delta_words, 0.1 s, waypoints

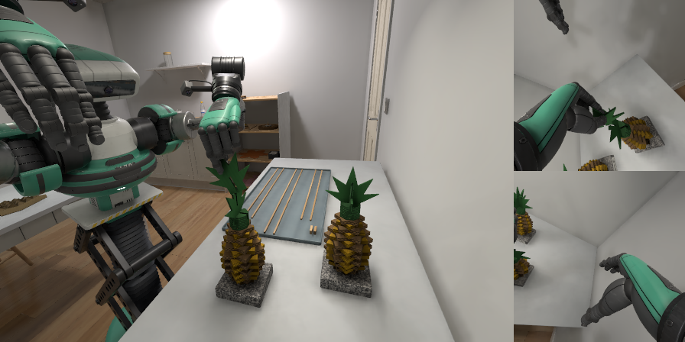R -224 39 275, 0 100 0, 83 0 -56, 96, tips 15 -12 123, 21 106 124, 4 106 125, -13 107 122, -28 104 102. L -83 155 455, 9 99 -9, 24 7 97, 0, tips 15 -40 124, 16 -54 126, 7 -45 63, -10 -43 56, -22 -42 51. Base. Camera 468, -2 35 94, 100 7 0

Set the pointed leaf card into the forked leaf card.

R away 1 tipaway 0t500500500 L down 5 near 1t504489496i502510496m500501501r500500500l501501501 B500500500
